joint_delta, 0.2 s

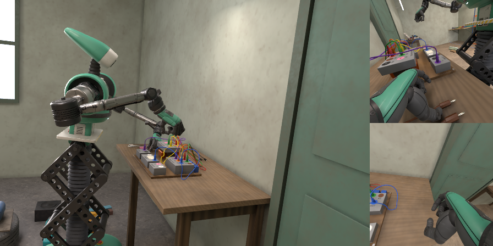R joints -38 77 54 126 -104 67 -132, 428 -351 268, 7 29 -95, 97 -24 -1, 10, tips 17 29 106, 17 65 108, 7 43 74, -10 40 66, -21 39 59. L joints 33 63 -50 76 128 -83 -76, 352 299 23, -42 -32 -85, -25 94 -22, 47, tips 15 -4 123, 15 -89 123, 7 -43 74, -10 -40 66, -21 -39 60. Torso joints 309. Base. Camera 289 -1648 545, 14 98 -16, 99 -13 9

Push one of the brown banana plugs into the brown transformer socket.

R500501500499500500500501t500499500i500500500m500500500l499500499 L500496499504497506505501t497500500i500499501m500500499r500500500l500500500 B500500500
